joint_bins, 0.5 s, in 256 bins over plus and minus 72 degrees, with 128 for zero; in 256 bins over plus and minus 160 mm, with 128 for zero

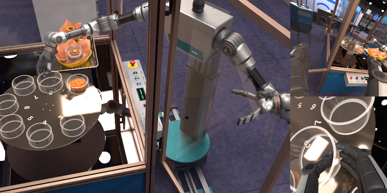R joints 52 49 -34 57 78 -60 77, 753 -590 1033, 61 26 -75, 12 -96 -24, 1, tips 0 -11 144, 23 2 144, 0 8 146, -23 7 146. L joints -9 49 55 99 -60 84 -124, 416 527 1335, 71 -69 -14, -64 -72 28, 126, tips 0 76 145, 23 -74 147, 0 -74 147, -23 -74 147. Torso joints 839. Base. Camera 1457 949 2404, -52 -49 -70, -70 71 2

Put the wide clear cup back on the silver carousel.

128 128 128 127 128 128 128 28 128 105 137 128 143 131 128 145 132 128 142 131 128 128 128 128 128 128 128 255 128 128 128 128 128 128 128 128 128 128 128 128 128 128 128 128
